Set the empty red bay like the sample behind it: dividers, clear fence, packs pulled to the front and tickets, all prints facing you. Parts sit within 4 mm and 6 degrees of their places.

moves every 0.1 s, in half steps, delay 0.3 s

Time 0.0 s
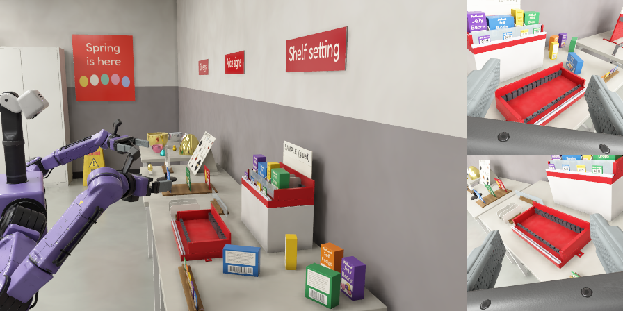C511 R444575557539517591591510459094e370626481 L402573707585507447447507416094e278601730

hold
R500496500 L500496500
R500488500e500488500 L500488500e500488500
R500476500e500476500 L500476500e500476500
R500462500e498462501 L500462500e500462500
R498450501e500452500 L500450500e500452500
R500438500e504442499 L500438500e502444499
R500438500e504442499 L500438500e502442499
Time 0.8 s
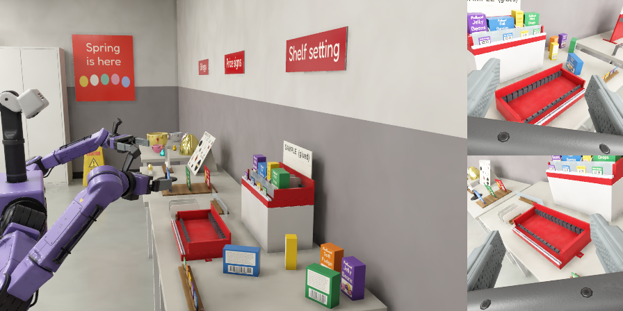C511 R444573557539517591591510459094e371624481 L402571707585507447447507416094e278600730

R500442500e502444499 L500442500e500444500
R500446500e500448500 L500446500e500446500
R500446500e500448500 L500446500e500448500
R500450500e500450500 L500448500e500450500
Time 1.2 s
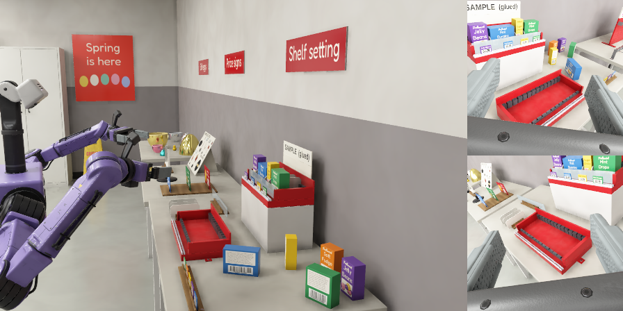C511 R444563557539517591591510459094e371615481 L402562707585507447447507416094e279591730

R500452500e500452500 L500452500e500452500
R500454500e498452501 L500454500e498452501
R500446500e500448500 L500448500e500448500
R500448500e500448500 L498448501e498448501
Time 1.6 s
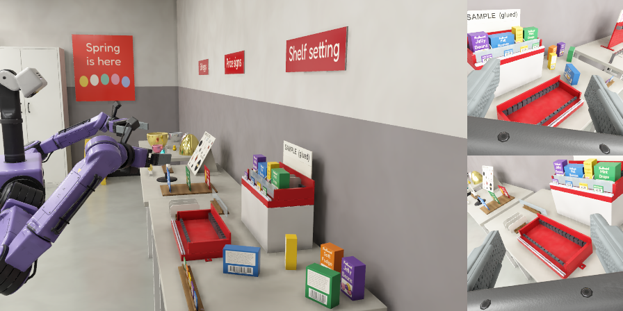C511 R444554557539517591591510459094e371606481 L402552707585507447447507416094e279582730

R500446500e500448500 L498446501e500448500
R500450500e498450501 L500448500e500448500
R500446500e500446500 L500446500e500446500
R500444500e500444500 L500444500e500444500
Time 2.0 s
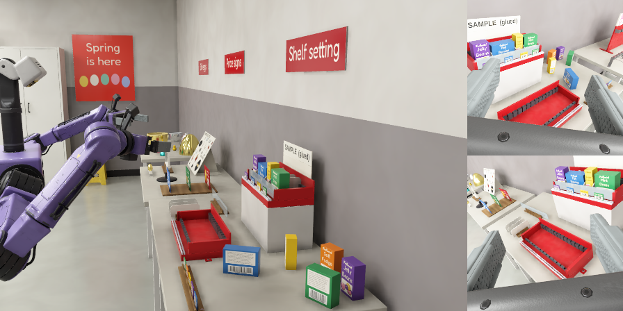C511 R444546557539517591591510459094e371598481 L402544707585507447447507416094e279573730

R500444500e500444500 L500444500e500444500
R498444501e500446500 L499446498e500446500
R498450501e498448501 L500450500e500448500
R500456500e494454500 L500458500e498452499
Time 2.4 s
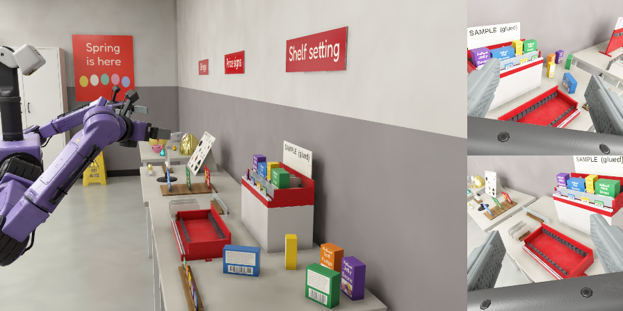C511 R444537557539517591591510459094e371589481 L402535707585507447447507416094e279564730

R500470500e494464500 L500468500e498462499
R500482500
hold
hold
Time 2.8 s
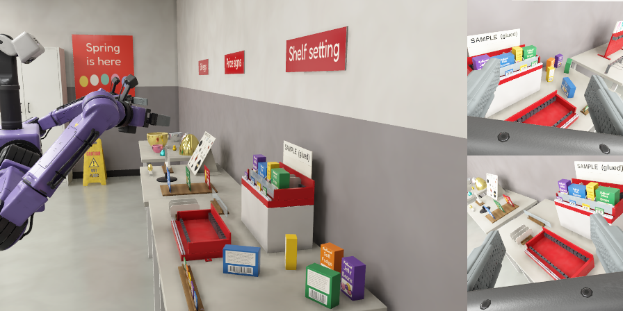C511 R444528557539517591591510459094e371580481 L402526707585507447447507416094e279555730

hold
hold
B501500505
B501500512
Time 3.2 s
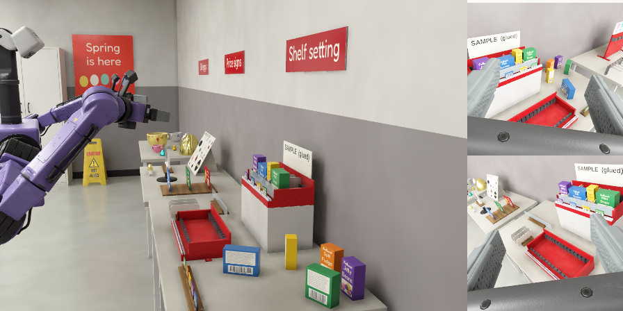C511 R444526557539517591591510459094e370577481 L402524707585507447447507416094e278553730

B501500514
B503500508
B513500501
B527500499
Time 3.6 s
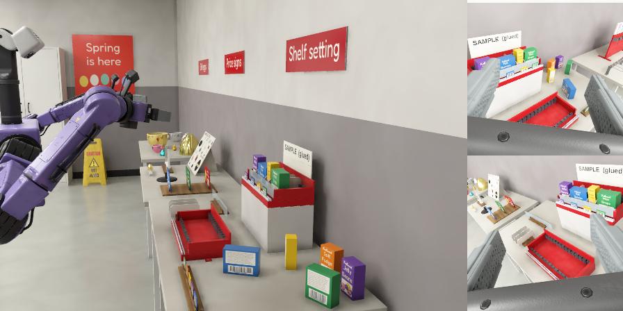C511 R445526558538517591591510461094e372577482 L401524708585507448448507415094e277553729

B542500499
B552500499
B557500499
B555500500
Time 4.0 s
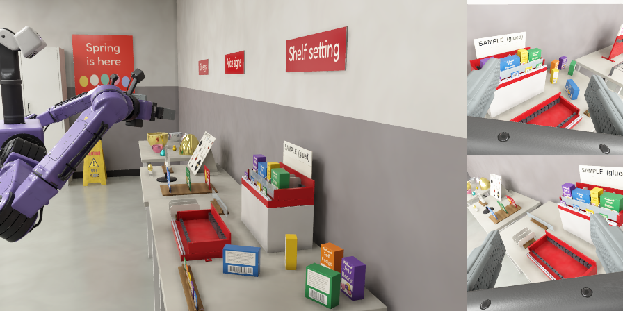C511 R448525562536516592592509462094e379577485 L402523711586506450449508414094e280553731

B548500500
B536500500
B520500500
B507500495
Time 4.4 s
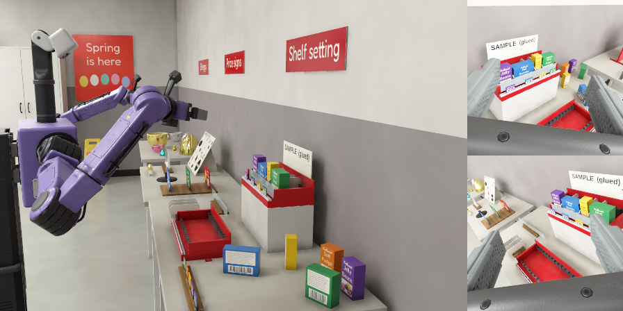C511 R471526573536517592592510462094e399577495 L426525722586507450449507414094e300553741

B502500481
R490496493 B503500462
L503498497 B505500447
L512502497 B506500442
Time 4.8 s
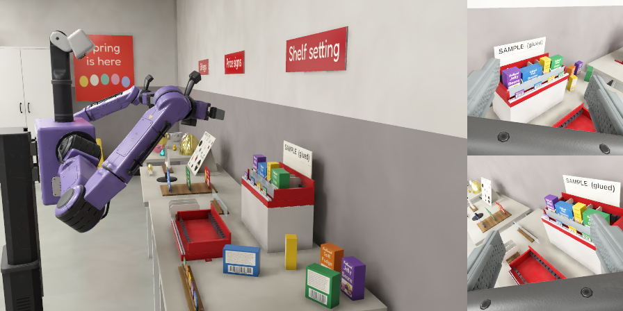C511 R481526577536517592592510462094e408577499 L436525726586507449449507414094e310553745

L510502497 B506500447
B504500461
L492498502 B502500481
hold
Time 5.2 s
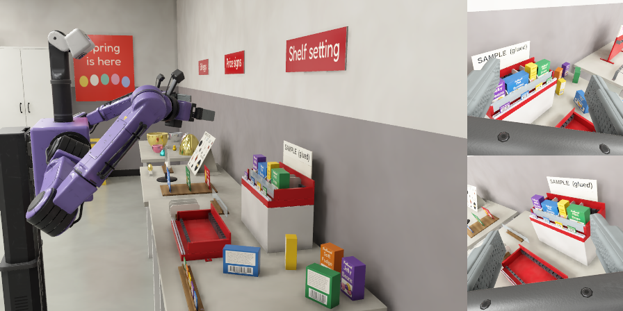C511 R475526559549517586586510449094e394577492 L450524713578507438438507422094e330552749

R500498506 L496500507
hold
hold
R499500498
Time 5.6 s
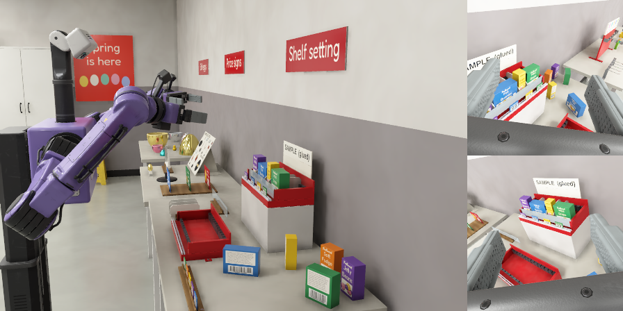C511 R471526549555517582582510443094e385577489 L458524705574507433432507427094e341552751

hold
hold
hold
L500500500
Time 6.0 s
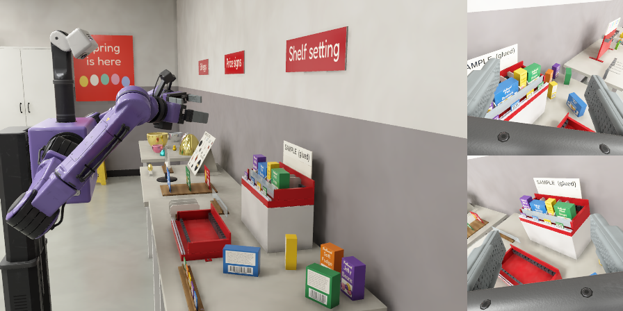C511 R472526550554517582582510444094e386577489 L458524706574507433432507427094e340553751

hold
hold
hold
L500500500
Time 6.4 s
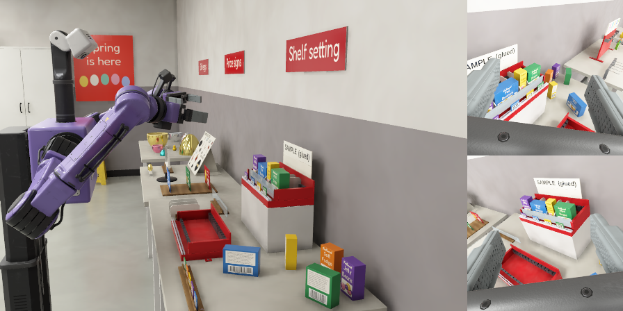C511 R472526551555517582582510444094e386577489 L458524706574507433432507427094e340553751

L503504497498500501500
L512510490494498500500
L522520483489496499500
L533532478483492499500
L543546477478488502500
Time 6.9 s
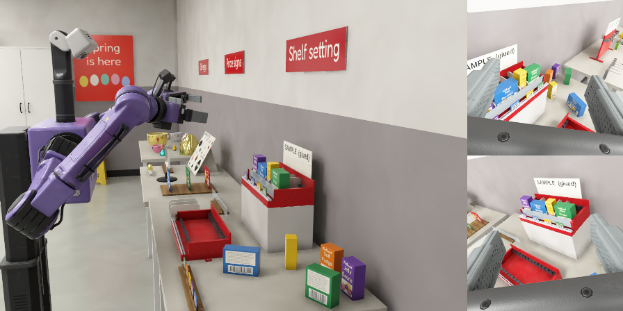C511 R472526550555517582582510444094e386577489 L458524705574507433432507427094e340553751

L553568481474480505500
L559594489476472511500e512488499
L559624502478462519500e512484499
L551656517483452528500e510480497
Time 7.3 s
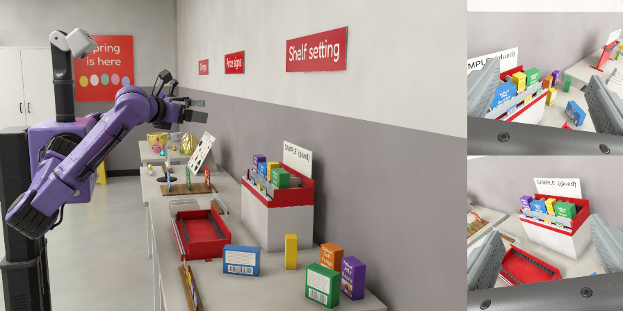C511 R472526550555517582582510443094e386577489 L463529702576501435435501424094e342552751

L534688532491446540500e508484500
L511718545500442552500e510480497
L480738554510442562500e512480497
L448742559517444566500e512480497
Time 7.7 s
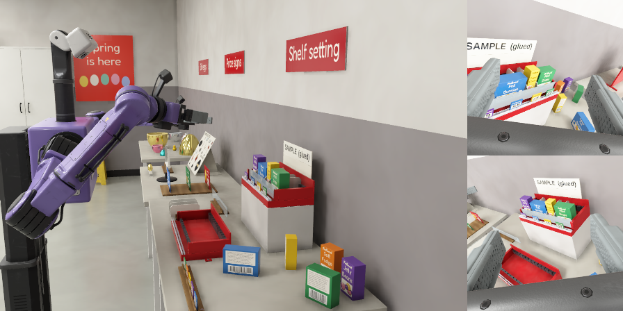C511 R472526550555517582582510443094e386577489 L473547701587500451451485414094e344550751

L417734559521448571500e506478500
L391714554523456572500e508478498
L377686548522464571500e504476499
L376650540521474565500e505480496
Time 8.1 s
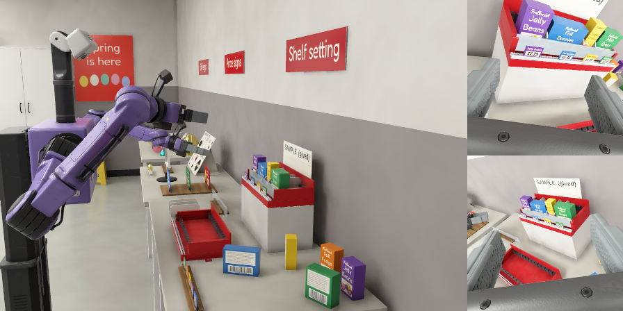C511 R472526550555517582582510444094e386577489 L472585709594530482489477403094e345548751

L392612531517480553500e502484499
L421574521511488538500e505488496
L453540511507492523500e504492499
L479516506
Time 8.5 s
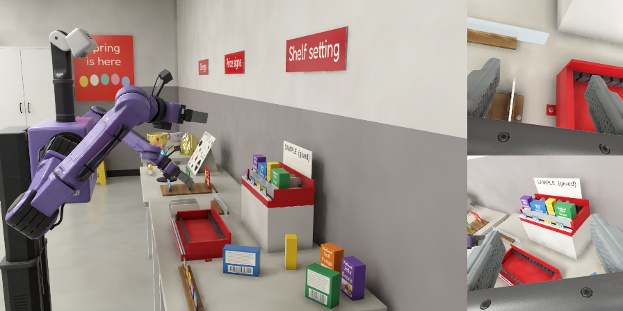C511 R472526550555517582582510444094e386577489 L453618718576565507517491402094e345545750

hold
hold
hold
L500498500500500500460
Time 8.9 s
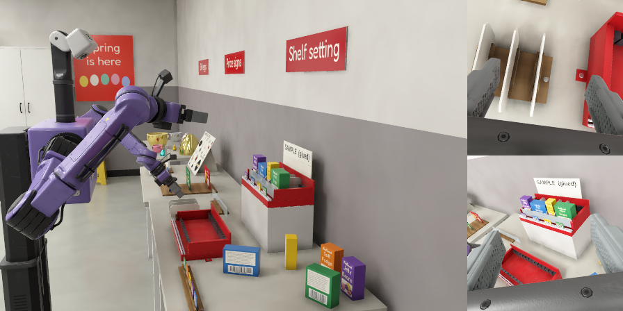C511 R472526550555517582582510444094e386577489 L442628720563576515524500403094e346544750

L500498500500500500460
L502500499500500500460
L502500499500500500473
hold
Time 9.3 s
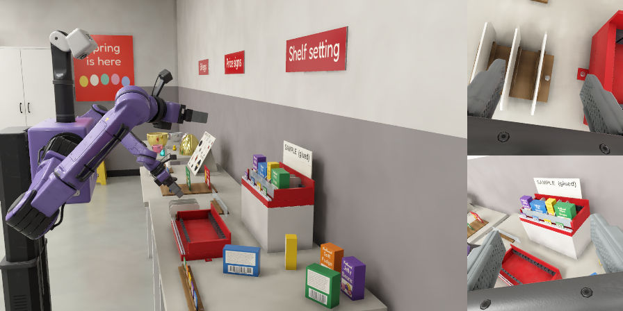C511 R472526550555517582582510444094e386577489 L442628720562577515524500403068e346544750

hold
L500502500
L507516502500502500500
L515534508
L520552513
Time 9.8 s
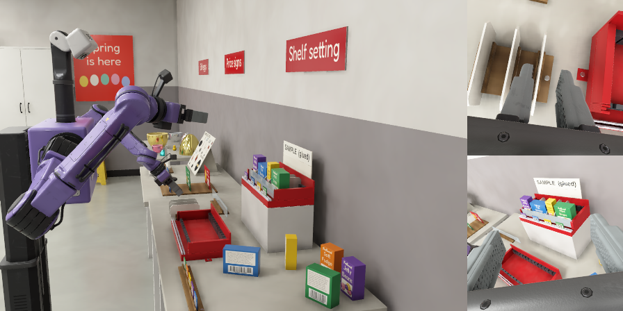C511 R472526550555517582582510444094e386577489 L442628720562577515524500403028e346544750

L523560516499502498500
L522558510
L518552505
L513548501
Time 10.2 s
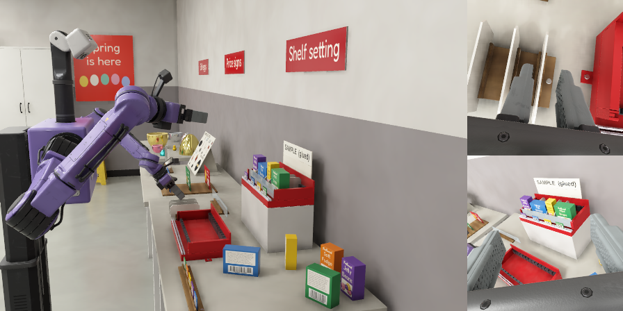C511 R472526550555517582582510443094e386577489 L445634722562577515523500403028e348548751

L511546501
L509540502500500500500
L507534502
L504522501
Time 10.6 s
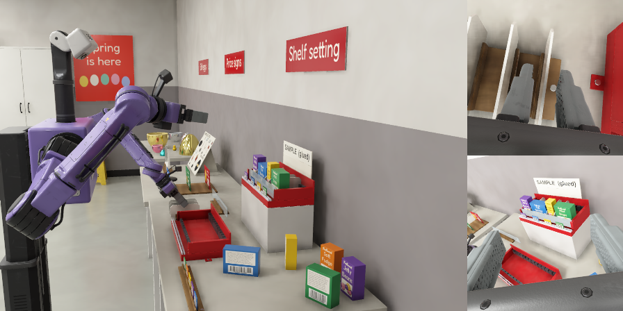C511 R472526550555517582582510443094e386577489 L448643723563576514523500403028e356549751

hold
hold
hold
L500500500500500500472
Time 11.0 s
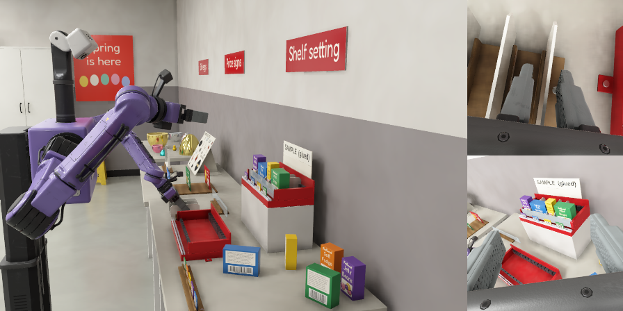C511 R472526550555517582582510443094e386577489 L449648723563577515523500403028e362550750

hold
hold
hold
L500496500
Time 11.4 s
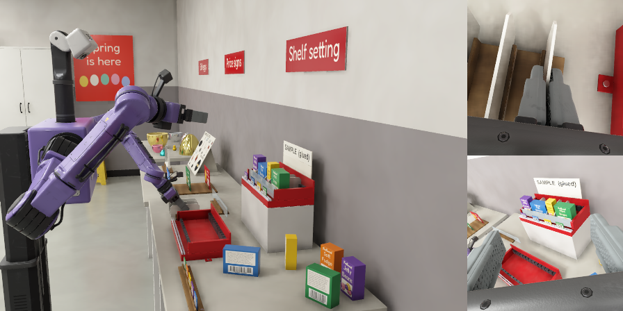C511 R472526550555517582582510444094e386577489 L449648723563576514523500403007e362550750

L500480500
L501460496
L505440480
L511428459
L521432429
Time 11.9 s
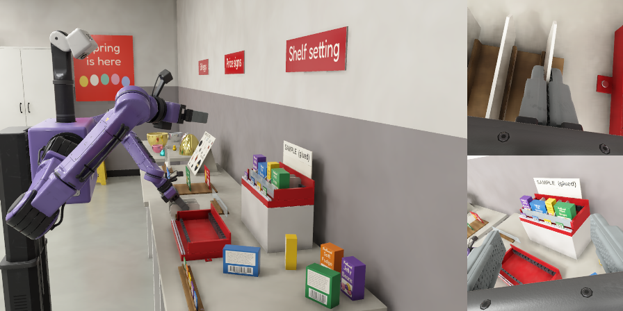C511 R472526550555517582582510444094e386577489 L449647723563576515523500403006e362550750

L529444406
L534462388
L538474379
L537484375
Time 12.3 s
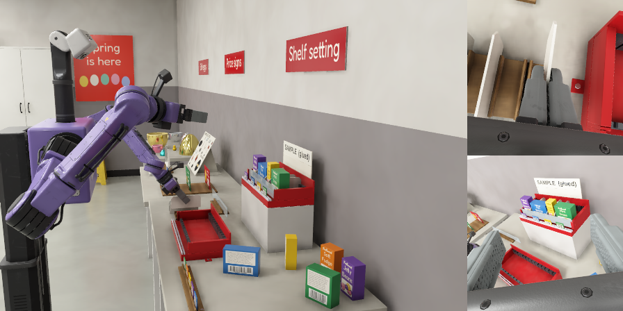C511 R471526551555517582582510444094e386577489 L451635716563576515523500403006e361545750

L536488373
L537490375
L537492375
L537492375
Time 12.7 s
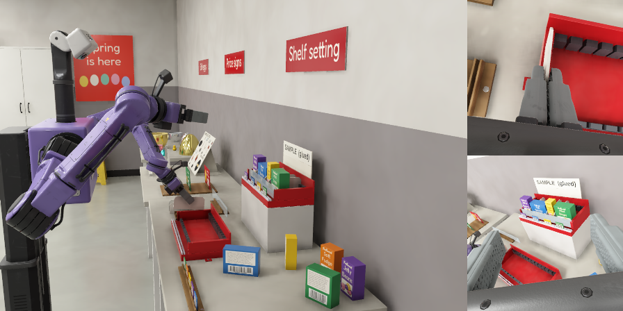C511 R472526550555517582582510443094e386577489 L458631696563577515523500403006e380539742

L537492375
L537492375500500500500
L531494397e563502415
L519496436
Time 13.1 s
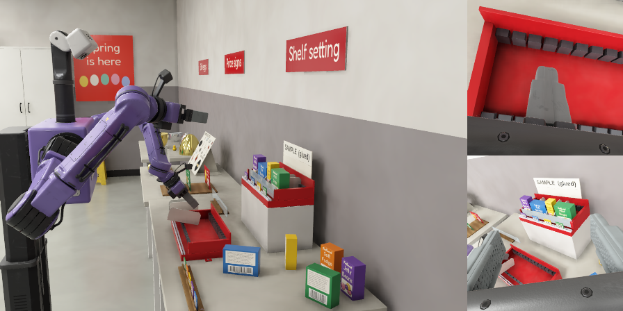C511 R472526550555517582582510443094e386577489 L464630675563577515523500403000e399537729

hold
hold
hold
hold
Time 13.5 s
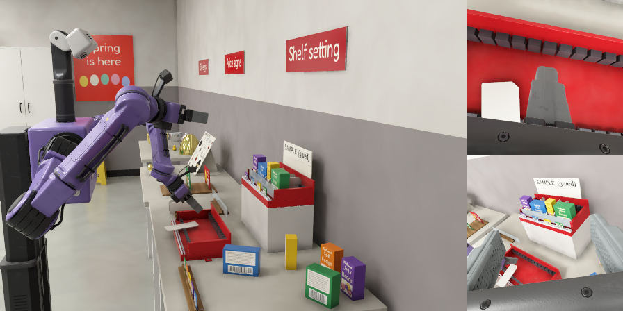C511 R472526550555517582582510443094e386577489 L469629659562577515523501403000e410538715

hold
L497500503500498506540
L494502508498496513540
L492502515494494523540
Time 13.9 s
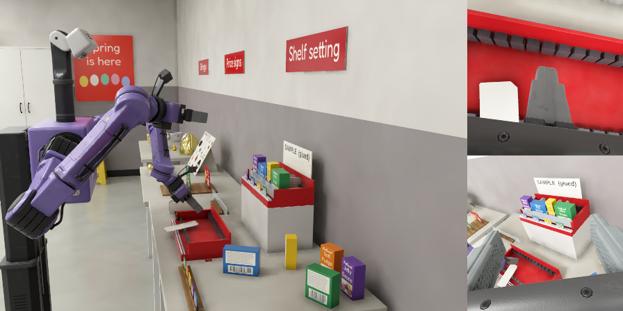C511 R472526551555517582582510444094e386577489 L469629659563577515523500403000e410538715

L487502520492494529537
L486502523490492536500
L483502521489490541500
L485502519487490541500
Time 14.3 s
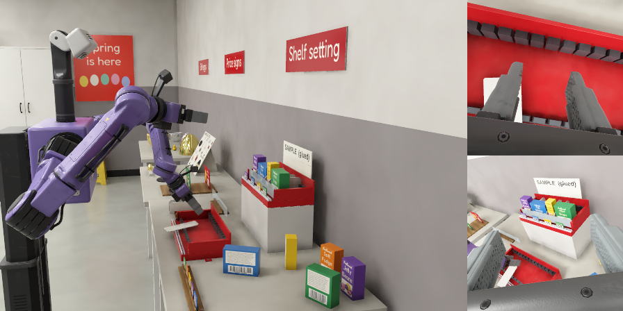C511 R472526550555517582582510444094e386577489 L468629660556582515525500403063e410538716

L482502518487490541500
L482502518487490541500
L482502518487490541500
L482500518485490542500
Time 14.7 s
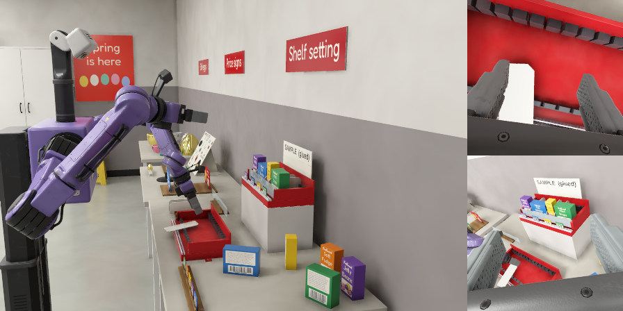C511 R472526550555517582582510444094e386577489 L465629664535593511530500405075e407538720

L482500518485490542500
L482498518484490540500
L482498518484490540500
L484496517485492534500
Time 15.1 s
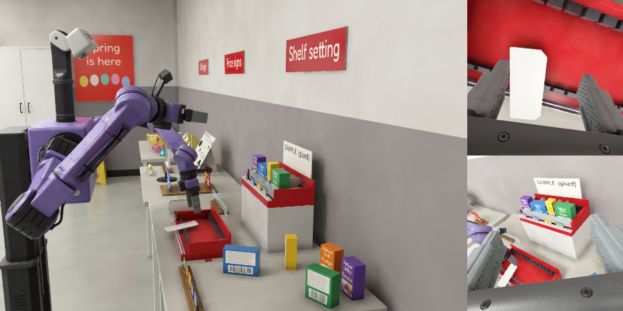C511 R472526550555517582582510444094e386577489 L462630667511599505536501407075e406540722

L487496514487494529500
L490498509491496519500
L493498506495496512500
hold
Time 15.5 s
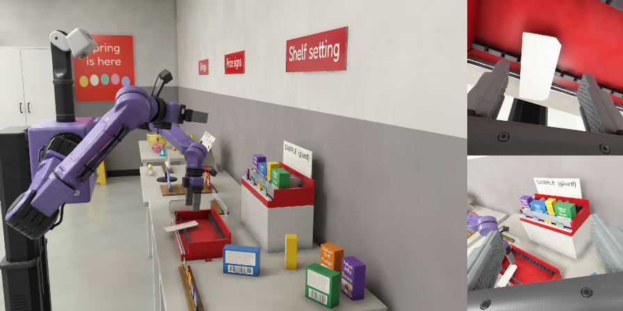C511 R472526550555517582582510443094e386577489 L459629670489599496541501409075e406543723

hold
L501500502
hold
hold
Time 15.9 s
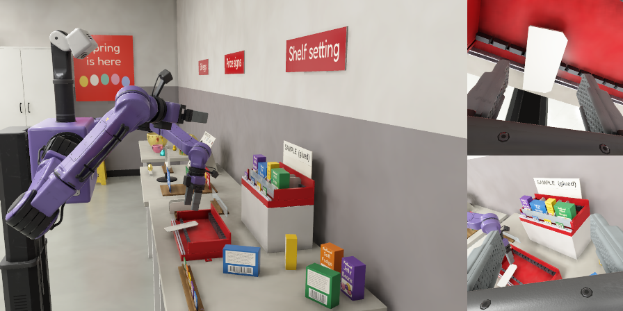C511 R472526550555517582582510444094e386577489 L458629671482598492542501409075e406544723

hold
L500514500
L498526499
L496538499
L496540499498500501500
L498540501
L498540501
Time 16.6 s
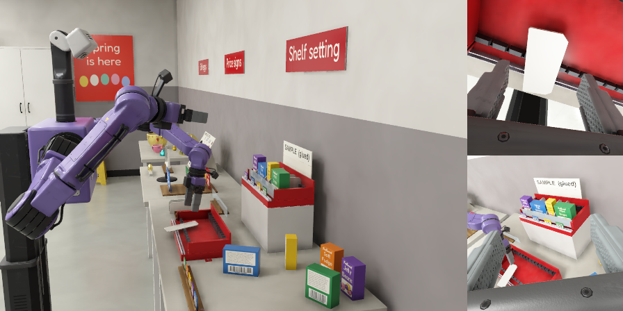C511 R472526550555517582582510444094e386577489 L458631671483598492542501409075e407545723

L496540499
L496540499499500498500
L496538499
L498534501
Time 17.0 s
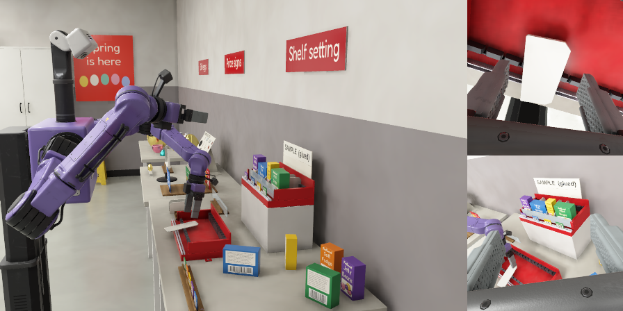C511 R472526550555517582582510444094e386577489 L458638671482598492542500409075e408549722

L498524501
hold
hold
hold
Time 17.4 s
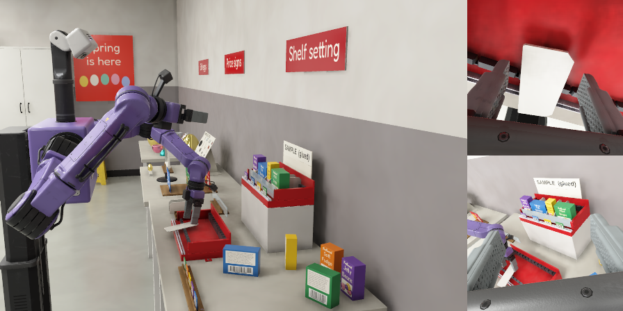C511 R472526550555517582582510444094e386577489 L457644671483598491542500409075e408552722

hold
L500500500498500501500
L500502500
L500504500
L500504500
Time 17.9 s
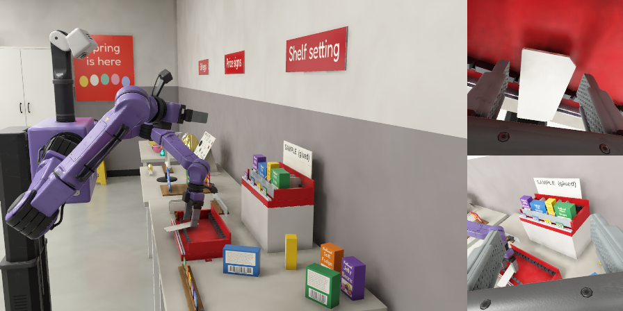C511 R472526550555517582582510444094e386577489 L457646671483598491542500409075e408553722

L500506500
hold
L499506498498500499500
L500506500
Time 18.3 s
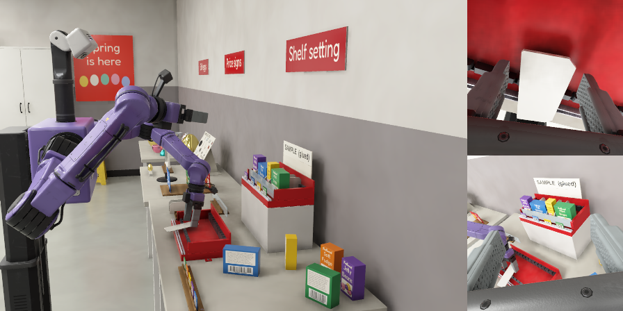C511 R472526550555517582582510444094e386577489 L457646671483598491542499409075e408554722

hold
L500504500
L500504500
hold
